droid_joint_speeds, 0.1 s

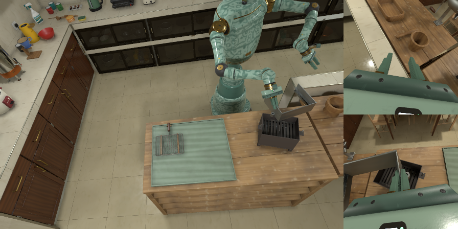R joints 64 34 -57 80 50 -85 -100, 675 -292 323, 71 -21 -67, -28 -96 -1, 3. L joints 87 46 -113 107 49 -86 -49, 553 281 244, 71 28 -65, 37 -93 0, 45. Torso joints 474. Base. Camera 1095 -1139 1443, -56 21 -80, 52 84 -14

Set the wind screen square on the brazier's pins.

[-0.01, -0.10, 0.01, -0.18, -0.18, -0.24, 0.40, 1.00, 0.00, 0.00, 0.00, -0.01, 0.00, 0.01, 0.00, 0.59, 0.000, 0.000, 0.000, 0.00]
